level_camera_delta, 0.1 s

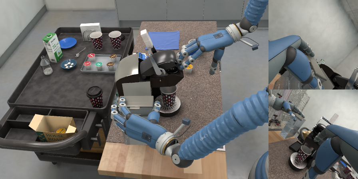R 226 917 1140, -44 90 -5, -88 -44 -19, 154, tips 26 -18 196, 37 170 197, 7 169 199, -22 168 194. L -72 874 874, -9 17 98, 97 23 5, 135, tips 25 9 199, 37 -139 201, 4 -165 199, -23 -161 193. Camera 1156, -7 67 74, 99 10 0

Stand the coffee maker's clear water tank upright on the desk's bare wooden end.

R503509500501500494493t500500500i500504498m501490502 L499515456500503501485t501477504i498502500m505524500r502510502
